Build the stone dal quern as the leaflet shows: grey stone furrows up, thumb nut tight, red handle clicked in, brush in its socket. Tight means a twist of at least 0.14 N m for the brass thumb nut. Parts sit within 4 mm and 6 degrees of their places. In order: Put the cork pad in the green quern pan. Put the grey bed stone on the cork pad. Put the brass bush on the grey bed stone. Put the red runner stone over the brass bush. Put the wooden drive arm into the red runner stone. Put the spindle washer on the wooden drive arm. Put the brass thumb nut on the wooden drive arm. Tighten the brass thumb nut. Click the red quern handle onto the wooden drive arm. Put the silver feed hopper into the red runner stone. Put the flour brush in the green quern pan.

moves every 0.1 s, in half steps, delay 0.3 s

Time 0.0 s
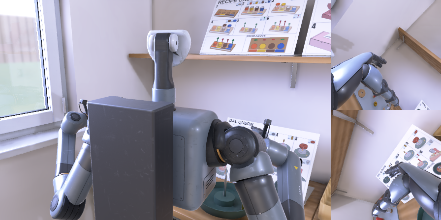C513 R580581499443495582580523556096t517487622i529606624m506607625r482607621e570623372 L447571545595510528528508404096t517513622i529394624m506393625r482393621e422624440

hold
R500496500 L500496500
R500490500e500490500 L500488500e500490500
R500478500e499476498 L500478500e502478499
R500468500e499464498 L500470500e502466499
R500460500e500460500 L500462500e500460500
R500452500e501460504 L500452500e494456502
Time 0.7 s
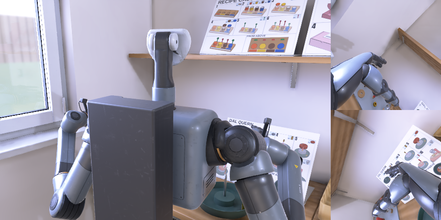C513 R580578500443495582580523556096t517487622i529606624m506607625r482607621e571621372 L447568545595510528528508404096t517513622i529394624m506393625r482393621e422622440

R500448500e504460505 L500448500e493456504
R500452500e503460503 L500452500e495458504
R500458500e501460502 L500456500e498458501
R500458500e500460500 L500458500e500458500
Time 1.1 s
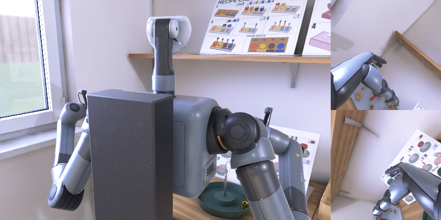C513 R580568500443495582580523556096t517487622i529606624m506607625r482607621e571612373 L447558545595510528528508404096t517513622i529394624m506393625r482393621e421613440

R500458500e500458500 L500458500e500458500
R500460500e499458498 L500462500e504460499
R500460500e499458498 L500460500e502460499
R500458500e500458500 L500458500e500458500
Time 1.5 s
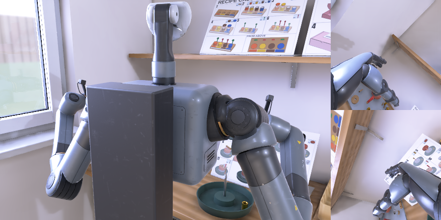C513 R580558500443495582580523556096t517487622i529606624m506607625r482607621e571603373 L447549545595510528528508404096t517513622i529394624m506393625r482393621e421603440

R500458500e500458500 L500456500e500458500
R500458500e500458500 L500458500e500458500
R500462500e498458499 L500462500e501460498
R500460500e499458498 L500460500e501460498
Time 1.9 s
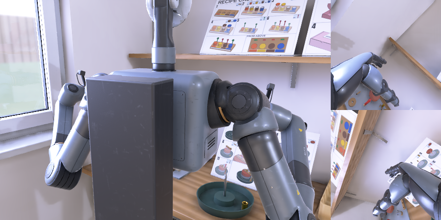C513 R580549500443495582580523556096t517487622i529606624m506607625r482607621e571594373 L447540545595510528528508404096t517513622i529394624m506393625r482393621e421594440

R499460498e499458498 L499460498e502460499
R499460498e500460500 L499460498e500460500
R500460500e498462501 L500460500e500460500
R500458500e500460500 L500460500e500460500
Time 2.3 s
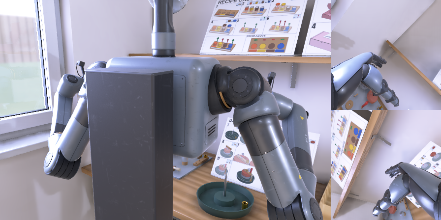C513 R579540500443495582580523556096t517487622i529606624m506607625r482607621e571584373 L447531545595510528528508404096t517513622i529394624m506393625r482393621e421585440

R500460500e500460500 L500460500e502460499
R500466500e497458497 L500466500e506462498
R500476500e493460492 L500476500e511466495
R500486500e496476495 L500486500e507480496
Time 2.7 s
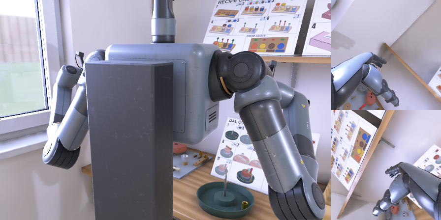C513 R579531499443495582580523556096t517487622i529606624m506607625r482607621e571576373 L447522545595510528528508404096t517513622i529394624m506393625r482393621e421577440

hold
hold
hold
hold
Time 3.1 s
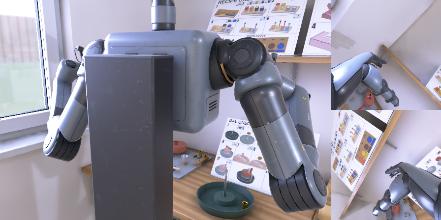C513 R579528499443495582580523556096t517487622i529606624m506607625r482607621e570570372 L447519545595510528528508404096t517513622i529394624m506393625r482393621e423572439

hold
L513496488496508501500
L527492477492518502500
L534492469490526503500
R500500500 L537492464489530503500
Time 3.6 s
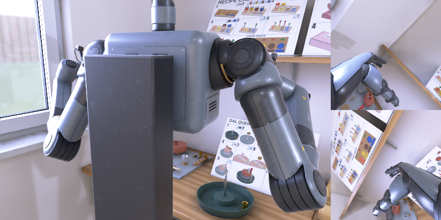C513 R579528500443495582580523556096t517487622i529606624m506607625r482607621e570570372 L447519545596510528527508404096t517513622i529394623m506393625r482393621e422572439

L538496459487532504500
L535498458484532503500
L530502460482532501500
L524504461479532500500
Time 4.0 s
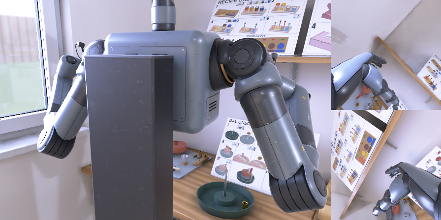C513 R579528499443495582580523556096t517487622i529606624m506607625r482607621e570570372 L455517537599514507507500400096t517513622i529394623m506393625r482393621e416568441

L520506463479530498500
L517508466477528499500
L512510469476526497500
L508512470476526497500
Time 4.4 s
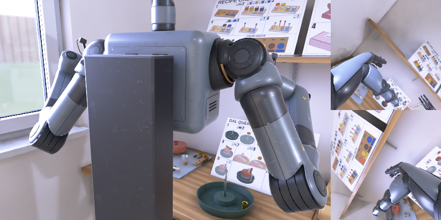C513 R579528499443495582580523556096t517487622i529606624m506607625r482607621e570570372 L461518527597514482484485402096t517513622i529394623m506393625r482393621e410565442

L504512472475526495500
L503512474473524494500
L500514479472522492500
L497514482472522492500
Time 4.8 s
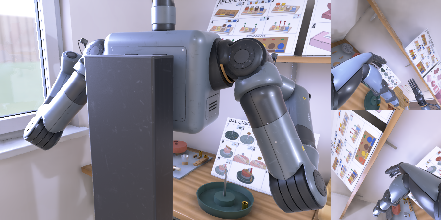C513 R579528499443495582580523556096t517487622i529606624m506607625r482607621e570570372 L463520519592506461464469412096t517513622i529394623m506393625r482393621e406562443

L495514485472522492500
L494516487472520492500
L492516488470518490500e491490498
L491518490469516488500e493492496
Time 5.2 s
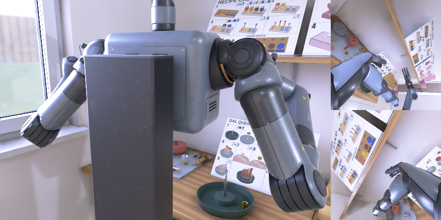C513 R579528499443495582580523556096t517487622i529606624m506607625r482607621e570570372 L463523514584491446448454428096t517513622i529394623m506393625r482393621e405561444

L489520493469516488500
L491520497469516488500
L489522499469514488500
L487524500469512488500
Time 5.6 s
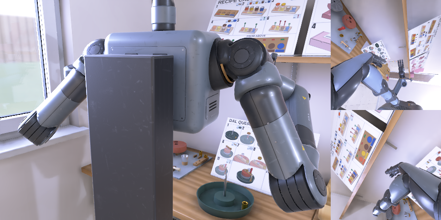C513 R579528499443495582580523556096t517487622i529606624m506607625r482607621e571571372 L460526511574471440436444447096t517513622i529394623m506393625r482393621e403560444

L487526500469512488500
L489528499469510486500
L488532502469508486500
L488534502469508486500
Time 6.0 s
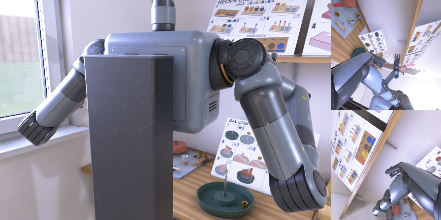C513 R579528500443495582580523556096t517487622i529606624m506607625r482607621e571571372 L457530511565450442426440468096t517513622i529394623m506393625r482393621e404560443

L490536503469508486500
L490538501467508487500
L488540502467506487500e503498489
L490542501467504487500
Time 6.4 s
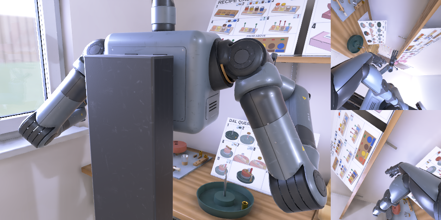C513 R579528499443495582580523556096t517487622i529606624m506607625r482607621e571571372 L454536512555431453419443488096t517513622i529394623m506393625r482393621e406561441

L489546499467504487500
L491548497467504487500
L493550496467504489500
L492552494467502489500
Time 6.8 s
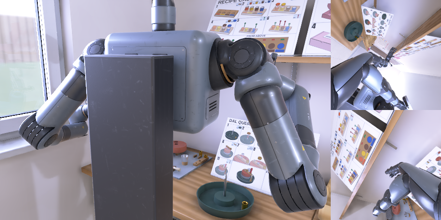C513 R579528499443495582580523556096t517487622i529606624m506607625r482607621e570570372 L451545513545416470413451505096t517513622i529394623m506393625r482393621e407562439

L491554492465502490500
L493556490465502490500
L494558487465500490500
L495558485465500490500
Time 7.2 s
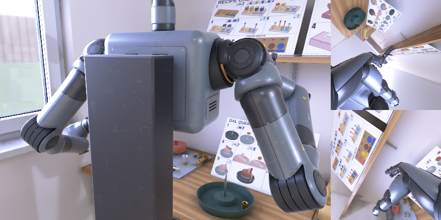C513 R579528500443495582580523556096t517487622i529606624m506607625r482607621e570570372 L449556513537407492409462518096t517513622i529394623m506393625r482393621e410563435

L496560480465500490500
L497562476466500491500e508496479
L496564474466498491500e508496479
L498564471464498492500e513496479
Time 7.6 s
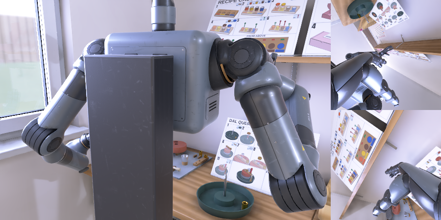C513 R579528499443495582580523556096t517487622i529606624m506607625r482607621e570570372 L447569511529406517407476527096t517513622i529394623m506393625r482393621e414563431

L498564465464498492500
L499564461464498492500
L500564458465498494500
L502560458467498495500
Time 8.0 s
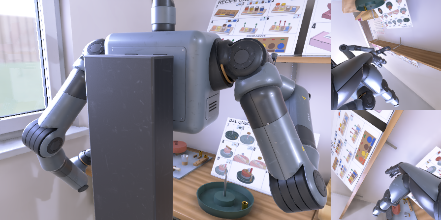C513 R579528499443495582580523556096t517487622i529606624m506607625r482607621e570570372 L446583506523412542405490531096t517513622i529394623m506393625r482393621e416562426

L502536472480500496500
L500512492493500498500
hold
hold
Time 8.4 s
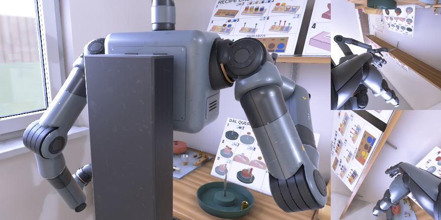C513 R579528499443495582580523556096t517487622i529606624m506607625r482607621e570570372 L446597498518424563405502531096t517513622i529394623m506393625r482393621e419561421

hold
hold
L501526477485500498500
L503552453470498497500
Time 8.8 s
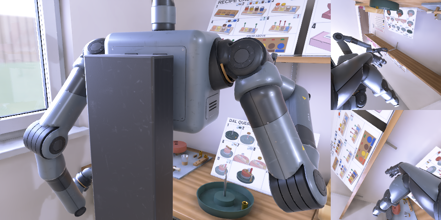C513 R579528500443495582580523556096t517487622i529606624m506607625r482607621e570570372 L446597498518425564405503531096t517513622i529394623m506393625r482393621e419561421

L502562439463498496500
L503558432463498496500e494484481
L503556432465498496500e493482483
L503552434466498498500e504488480
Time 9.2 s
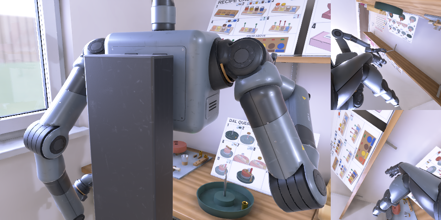C513 R579528500443495582580523556096t517487622i529606624m506607625r482607621e570570372 L446607490516437576405510528096t517513622i529394623m506393625r482393621e421560418

L504546444470498497500e506492486
L503538453476498497500e494492495
L502526466483500499500e494496500
L501518477487500500500
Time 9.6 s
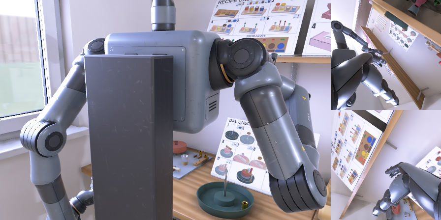C513 R579528499443495582580523556096t517487622i529606624m506607625r482607621e570570372 L447619476513458590405519523096t517513622i529394623m506393625r482393621e421557414

L500510487
hold
hold
hold
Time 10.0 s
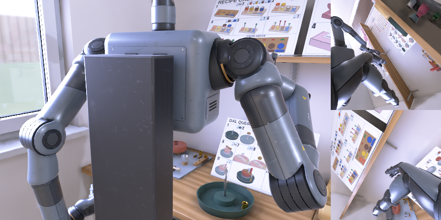C513 R579528499443495582580523556096t517487622i529606624m506607625r482607621e570570372 L447624471512467594405522520096t517513622i529394623m506393625r482393621e421557414

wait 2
R500498500501500504500
R499496498505500515500e495500497
R499490498507500529500e492500494
R503486495511500545500e489498491
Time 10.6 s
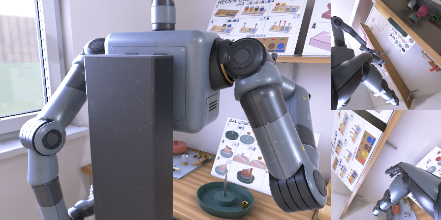C513 R579528499443494582579524556096t517487622i529606624m506607625r482607621e570570372 L447624471512467594405522521096t517513622i529394623m506393625r482393621e421557414

R506484492517502562500e481498487
R514484490519502578500e476498484
R523484487521502590500e474496483
R535492483524504601500e471494481
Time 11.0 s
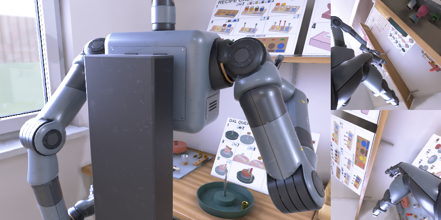C513 R580524498450470581569543558096t517487622i529606624m506607625r482607621e568570370 L447624471512467594405522521096t517513622i529394623m506393625r482393621e421557414

R547504477526506613500e466494479
R559520474529506623500e464492477
R566538470531508629500e462490478
R569560465532512632500e460488479
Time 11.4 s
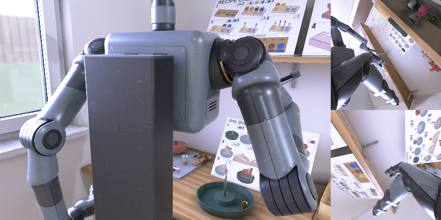C513 R589521494492432573526569567096t517487622i529606624m506607625r482607621e561569366 L447624471512467594405522521096t517513622i529394623m506393625r482393621e421557414

R564580462534518632500e460488479
R554600459535522629500e460486479
R543618456534524626500e460484479
R533630444535532621500e462480478
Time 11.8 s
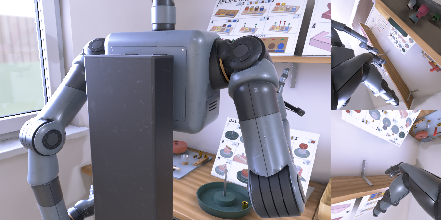C513 R606534486565445553470546584096t517487622i529606623m506607625r482607621e553567361 L447624471512467594405522521096t517513622i529394623m506393625r482393621e421557414

R523644432529542617500e463476476
R509646426524546608500e466474477
R491634428520546594500e469476480
R480616433515544579500e474480483
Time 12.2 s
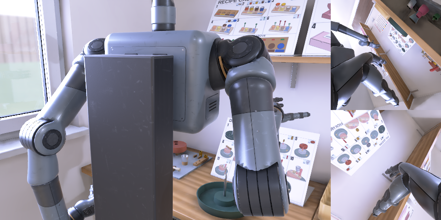C513 R615564473596515526475493597096t517487622i529606623m506607625r482607621e544562356 L447624471512467594405522521096t517513622i529394623m506393625r482393621e421557414

R475594445512540561500e479482487
R477570457508532546500e485486492
R483546470505522530500e490490495
R489522485503510516500e497496497
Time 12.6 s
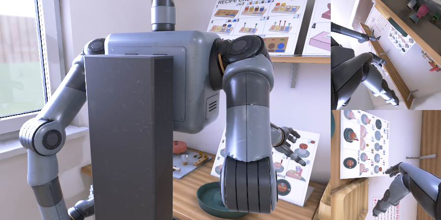C513 R611592457575566502518477596096t517487622i529606623m506607625r482607621e538558352 L447624471512467594405522521096t517513622i529394623m506393625r482393621e421557414

hold
R500500500498500501500
hold
hold
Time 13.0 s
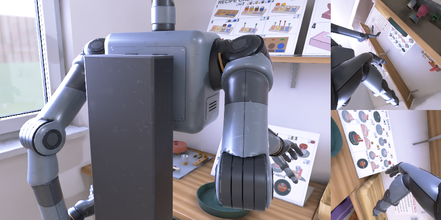C513 R608599453564577497531478592096t517487622i529606623m506607625r482607621e536556351 L447624471512467594405522521096t517513622i529394623m506393625r482393621e421557414

B500500501
R500500500 B500500506
B500500514
B500500524
R501500502 B500500533
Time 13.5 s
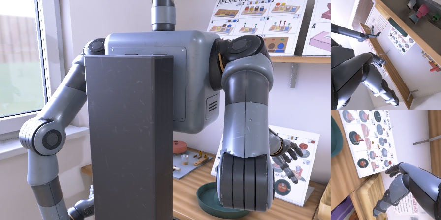C513 R608599453564577497531478593096t517487622i529606623m506607625r482607621e537556352 L447624471512467594405522520096t517513622i529394623m506393625r482393621e421557413

B500500540
B500500547
B500500553
B500500560
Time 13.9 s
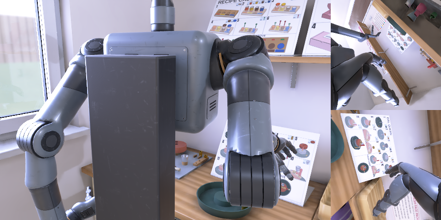C513 R605599462564577502523478595096t517487622i529606623m506607625r482607621e543557356 L443624467505467594403522513096t517513622i529394623m506393625r482393621e422557407

R498500502 L498500498 B500500565
B500500570
L500500500 B500500574
B500500578
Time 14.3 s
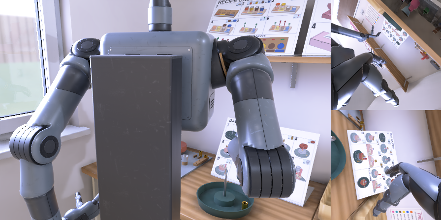C513 R596599480563577513507478597096t517487622i529606623m506607625r482607621e553557366 L436624457489467594403522497096t517513622i529394623m506393625r482393621e425557394

B500500581
B500500582
B500500583
B500500583
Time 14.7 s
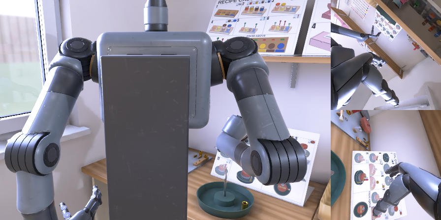C513 R579599501558577526485478596096t517487622i529606623m506607625r482607621e564557380 L428624443468467589406522475096t517513622i529394623m506393625r482393621e432557378

B500500582
B500500580
B500500577
B500500574
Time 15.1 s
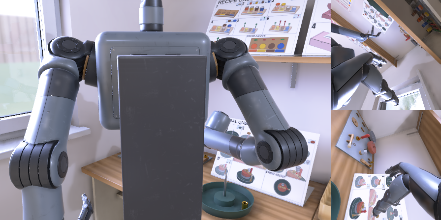C513 R556599520550577540461478590096t517487622i529606623m506607625r482607621e571557399 L424624426447467578415522452096t517513622i529394623m506393625r482393621e444557364

B500500569
B500500564
B500500557
B500500551
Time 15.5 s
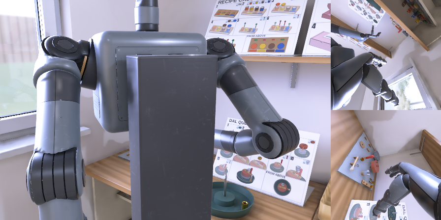C513 R531599531540577550442478578096t517487622i529606623m506607625r482607621e573557416 L425624409431467564428522434096t517513622i529394623m506393625r482393621e458557354

B500500544
R503500500 B500500536
B500500528
B500500520
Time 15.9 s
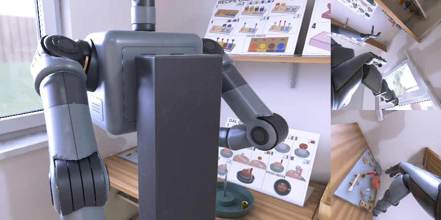C513 R512599536531577556429478567096t517487622i529606623m506607625r482607621e573557429 L427624398421467551441522423096t517513622i529394623m506393625r482393621e468557349

L498500501 B500500512
B501500504
B508500500
R500500500 B518500499
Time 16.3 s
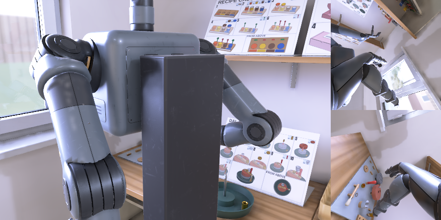C513 R503599537526577559424478562096t517487622i529606623m506607625r482607621e572557434 L429624392417467545447522418096t517513622i529394623m506393625r482393621e473557348

B530500500
B540500500
B549500500
B556500500
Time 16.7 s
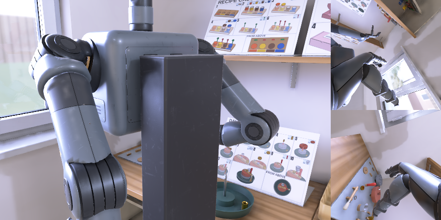C513 R500598540525577559424478561096t517487622i529606623m506607625r482607621e567556439 L426624395417466545447522418096t517513622i529394623m506393625r482393621e468557353

B561500500
B564500501
B565500501
B564500501
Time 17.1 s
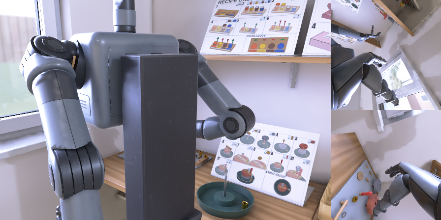C513 R484599557526577559424478561096t517487622i529606623m506607625r482607621e552556457 L411624413417467545447522418096t517513622i529394623m506393625r482393621e453557371

B561500501
B556500501
B549500500
B540500500
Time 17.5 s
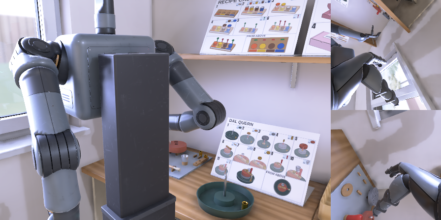C513 R465599579526577559424479561096t517487622i529606623m506607625r482607621e534556479 L392624435417467544447522418096t517513622i529394623m506393625r482393621e435557392

B529500500
B518500500
B508500499
B501500495
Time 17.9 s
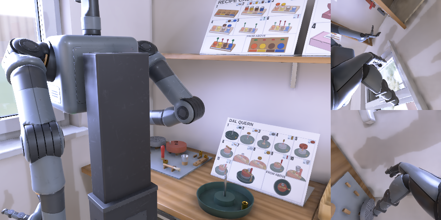C513 R452599595526577559424479561096t517487622i529606623m506607625r482607621e522556492 L379624450417467544447522418096t517513622i529394623m506393625r482393621e423557406

B499500486
B500500475
R501500502 B500500464
L498500504 B500500456
